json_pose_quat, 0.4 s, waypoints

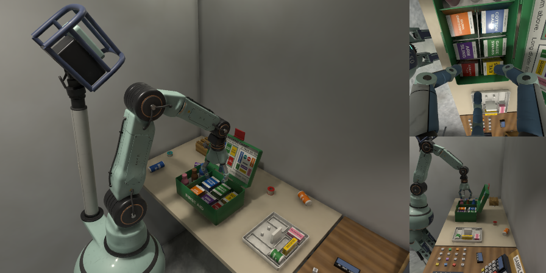R 395 -30 199, 1 1 -100, 81 -58 0, 68, tips 0 -42 147, 36 21 147, -37 21 147. Base. Camera -263 -696 962, 57 64 -51, 75 -67 -1
{"arm": {"position": [0.395, -0.030, 0.199], "rotation": [0.004, -0.889, -0.458, -0.005], "gripper": 0.068, "thumb": [0.000, -0.042, 0.147], "index": [0.036, 0.021, 0.147], "middle": [-0.037, 0.021, 0.147]}, "base": [0.000, 0.000, 0.000]}

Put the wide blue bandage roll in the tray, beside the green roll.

{"arm": {"position": [0.379, 0.110, 0.182], "rotation": [0.007, -0.795, -0.607, -0.004], "index": [0.037, 0.021, 0.147], "middle": [-0.037, 0.021, 0.146]}}
